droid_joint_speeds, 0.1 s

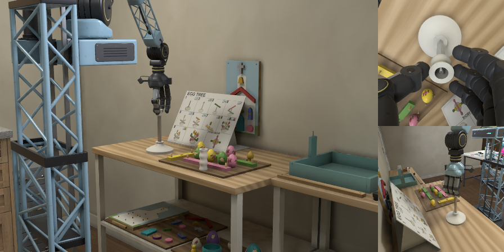R joints -48 62 -13 86 20 34 -15, 640 479 210, 2 1 -100, 77 64 2, 32, tips 0 -28 176, 30 25 178, 0 27 179, -30 25 178. Torso joints 863. Camera -668 -1558 527, 58 80 -16, 81 -59 -1

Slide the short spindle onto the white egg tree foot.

[-0.35, 0.23, -0.30, -0.09, -0.11, -0.10, 0.33, 0.81, 0.000, 0.000, 0.000, 0.000, 0.000, 0.000, 0.000, 0.000, 0.000, 0.000, 0.000, 0.000, 0.000]
